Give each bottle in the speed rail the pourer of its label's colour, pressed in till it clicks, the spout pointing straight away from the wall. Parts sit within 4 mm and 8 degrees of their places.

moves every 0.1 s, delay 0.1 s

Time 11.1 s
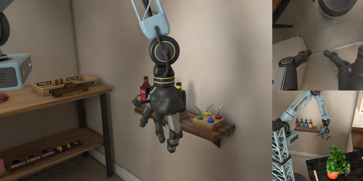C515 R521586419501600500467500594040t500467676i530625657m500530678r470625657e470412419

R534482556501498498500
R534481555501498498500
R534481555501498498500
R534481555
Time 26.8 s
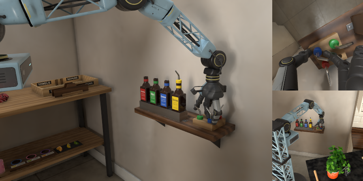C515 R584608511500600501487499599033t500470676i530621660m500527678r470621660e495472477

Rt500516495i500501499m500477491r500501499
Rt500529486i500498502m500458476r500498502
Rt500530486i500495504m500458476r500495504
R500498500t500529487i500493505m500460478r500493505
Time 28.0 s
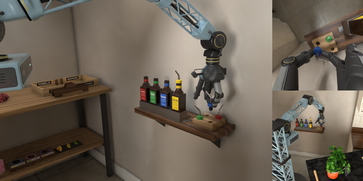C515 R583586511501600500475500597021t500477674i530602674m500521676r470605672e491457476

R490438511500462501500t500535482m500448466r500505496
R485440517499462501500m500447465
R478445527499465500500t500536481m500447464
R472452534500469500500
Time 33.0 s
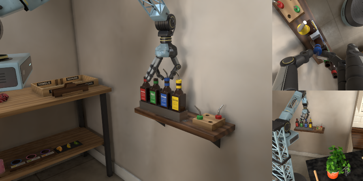C515 R538566562500600501401501490026t500474674i530603673m500523676r470603673e474433488

R504469506t500496501i500507495m500504501r500507495
R507461508500503500500t500497501i500512492m500503501r500513491
R512454509501512500500t500497501m500502501r500513490
R518451505503521500500t500497501i500508494r500512490
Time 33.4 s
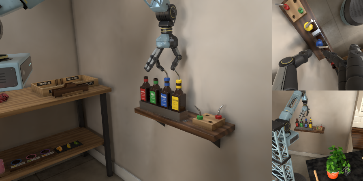C515 R540552565501600501400501493035t500470675i530611668m500529677r470613667e472429488

R526452492504528500500i500511491r500506495
R532456476504530500500r500505496
R534464461503528500500r500505496e496485483
R535472452503524499500i500505496r500505495
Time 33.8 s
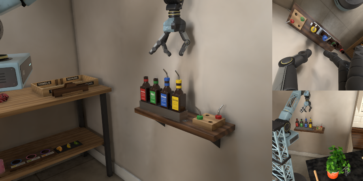C515 R551533559502600506405500532038t500468675i530621660m500530678r470620661e469423484

R534484448502521499500r500504496
R535494447502518499500
R536513452502516499500i500502498r500503497
R536530458501514498500
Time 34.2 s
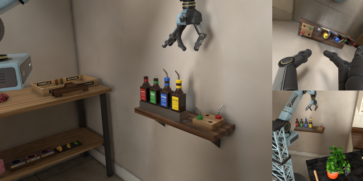C515 R566527538505600508419500559038t500468675i530623659m500530678r470620661e470419475

R533545468501512498500
R531552477501510498500r500503497
R528557483501508498500
R526560488501507498500r500503497
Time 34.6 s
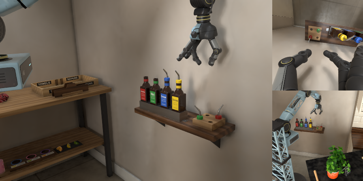C515 R580546526508599508431500572038t500468675i530623659m500530678r470619662e479429471

R524562492501506498500r500506494
R523562495501505498500
R521561497501504498500
R518556498501503498500
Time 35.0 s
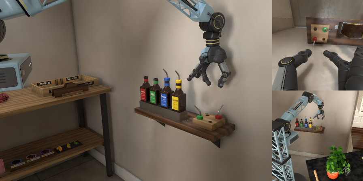C515 R591571522510599509437500578038t500468675i530623659m500530678r470619662e489447472

R512544499
R508530500501501498500r500506495
R503515501
Rr500503497
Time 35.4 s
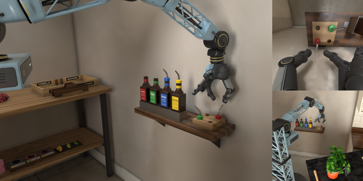C515 R595588522512599509439500580038t500468675i530623659m500530678r470621661e494464473

Rr500503497
R500500500
R500502500
R501510500
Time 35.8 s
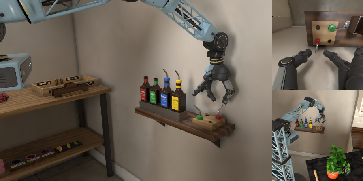C515 R595589522513599510439500579038t500468675i530623659m500530678r470624657e494464473

R501519500
R501529500
R501533501
R500531500
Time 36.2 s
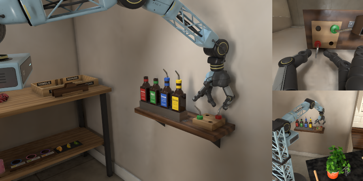C515 R596598522512599510439500579038t500468675i530623659m500530678r470625657e495470474

R501525500
R500517500
R499513500
R500506500
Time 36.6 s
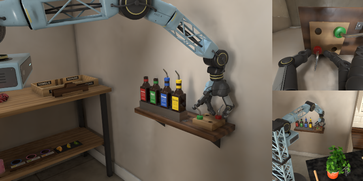C515 R596608522512599510439500579038t500468675i530623659m500530678r470625657e497479475

R500503500
Rm500501501
hold
Rm500502501
hold
Rt500501501i500502498m500500501
R500501499t500504501m500496501
R500499499t500508500m500492500
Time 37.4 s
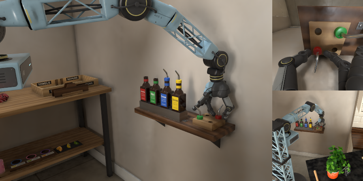C515 R596608522512599510439500579038t500468676i530623659m500530677r470625657e497480475

Rt500505500m500490500
Rt500506500m500495500
Rt500505500m500499500
Rt500516494i500501499m500478491r500497503
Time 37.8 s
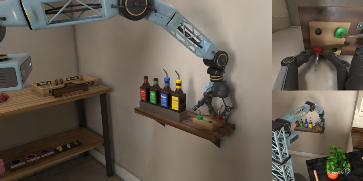C515 R596608522512599510439500579026t500473676i530622659m500523678r470625657e497479475

Rt500530486i500497502m500456475r500493506
R500498500t500536480i500493505m500446464
R500491500t500533483i500492506m500449468r500492506
R500481500i500495504r500492506
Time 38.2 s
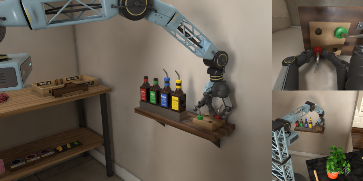C515 R596608522513599510439500579021t500478675i530616664m500522677r470620661e497479475

R500473500i500498501r500492506
R499469499m500448468r500492505e495476502
R495464496i500499500r500492505e493467499
R488458493i500495503r500492505e493457491
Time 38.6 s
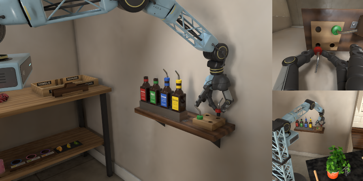C515 R596598522513599510439500579021t500478675i530609670m500522677r470611668e496471474

R479455487i500493504r500492505e491448477
R472455482i500493504r500492505e489444467
R466455481500502501500e485444464
R463454484500504501500i500496502m500449468r500497501e480444472
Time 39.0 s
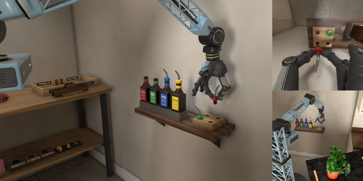C515 R588581517513599510439500580021t500478675i530603673m500522677r470601674e491450466

R460455488500507501500
R458455492500510501500
R455457498500515501500i500497501r500497501
R453458505500520502500
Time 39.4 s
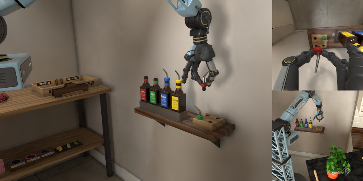C515 R572562511515599509447500585021t500478675i530599675m500522677r470598675e480426458

R451461514499525502500
R451465523499530501500i500497501m500448468
R454472529500533501500
R460479533500533501500
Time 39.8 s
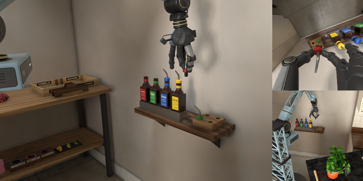C515 R552545515516599503479500598021t500478675i530596676m500522677r470595676e462406466

R466485534499532501500
R469490537499533501500
R470492540500533501500
R471494541500534501500
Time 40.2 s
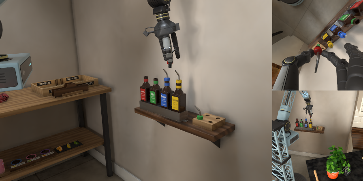C515 R537538529516599496527500596021t500478675i530595676m500522677r470595676e448401482

R473496542500536501500
R474498544500538500500
R476502546500539500500
R478504547500540500500
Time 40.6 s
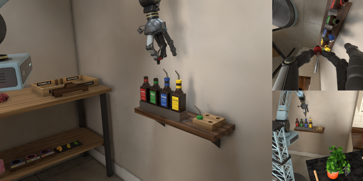C515 R525536546511599489572500570021t500478675i530595676m500522677r470595676e439403497

R481508549500542500500
R484511550500543500500
R488515550500543500500
R491519550500543500500
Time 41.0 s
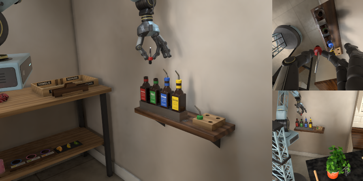C515 R516539567503599484599500516021t500478675i530594676m500522677r470595676e435414514

R495522548501542500500
R498523546501539500500
R500522535501531500500
R500520522501520500500
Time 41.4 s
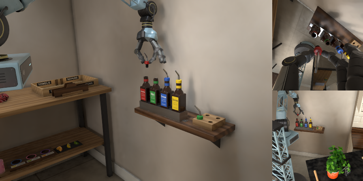C515 R513547587493599485590500457021t500478675i530594676m500522677r470595676e437432528

R501513510501510500500
R501505503
hold
hold
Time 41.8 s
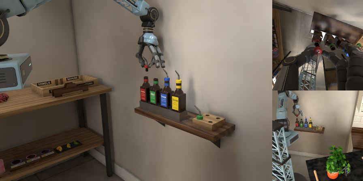C515 R513553594490599487580500441021t500478675i530594676m500522677r470595676e439440532

hold
hold
R497508499500500498500
R494515498499499497500
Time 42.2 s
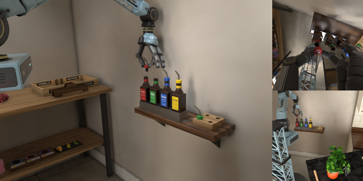C515 R513553594490599487581500441021t500478675i530594676m500522677r470595676e439439532

R493518499499499497500
R496516499
R499515499
R500514499
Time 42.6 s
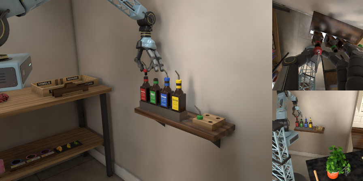C515 R511560594494599486581497441021t500478675i530594676m500522677r470595676e437440534

R500512500
R500511500t500531485
R500511499
R500511499
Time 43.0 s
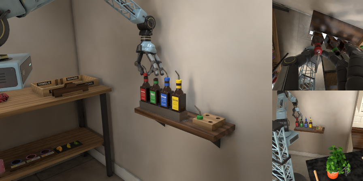C515 R511565593494599486581497441021t500478675i530594676m500522677r470595676e438443535

R499512499
R499516499
Rt500533483m500449469
R500514499t500534482m500447467
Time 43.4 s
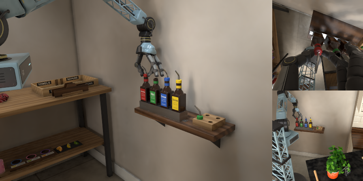C515 R511567593495599487581497441020t500478674i530594676m500522677r470595676e438444535

R500504500t500535481m500445465
R500496500t500536480m500444463
R500494500
hold
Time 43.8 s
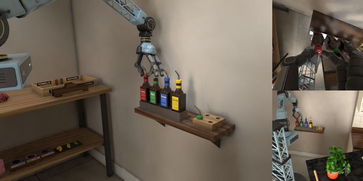C515 R511567593494599486581497441020t500478674i530594676m500522677r470595676e438443535

hold
hold
hold
hold
